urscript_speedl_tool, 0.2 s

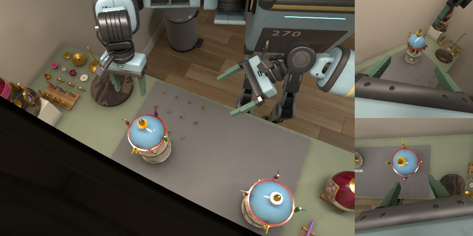R -204 689 412, -5 97 -26, -97 1 25, 70. L 81 706 387, -84 49 -22, -24 1 97, 110. Base. Camera 1051, -9 91 41, 100 9 0

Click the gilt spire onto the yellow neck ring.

speedl(in_tool([-0.114, 0.072, -0.071, -0.22, -0.01, 0.73]), a=5) # right
rq_move(93) # right
speedl(in_tool([0.000, 0.000, 0.000, 0.00, 0.00, 0.00]), a=5) # left
rq_move(0) # left
set_base([0.000, 0.000, 0.00])
